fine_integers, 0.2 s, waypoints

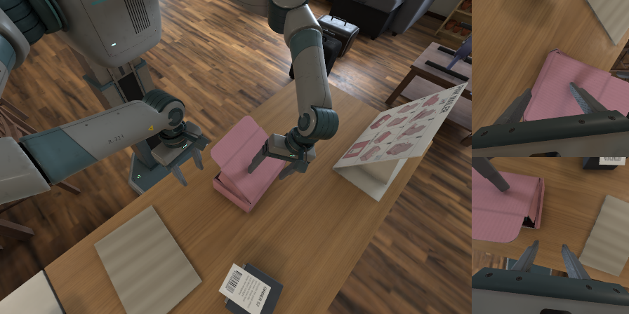R 497 -172 142, 10 0 -99, -1 -100 0, 60. L 672 -11 117, -26 -18 -95, -78 -54 31, 100. Base. Camera 785 -344 740, -31 43 -85, 79 61 2
49667,-17231,14224,-31367,130,-1637,5985,67181,-1142,11661,25291,-13188,-2156,10029,0,0,0

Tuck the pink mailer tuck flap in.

48762,-15708,14440,-31380,124,-1640,6041,66527,-1270,8506,26053,-13601,-1510,10007,-18,3,1
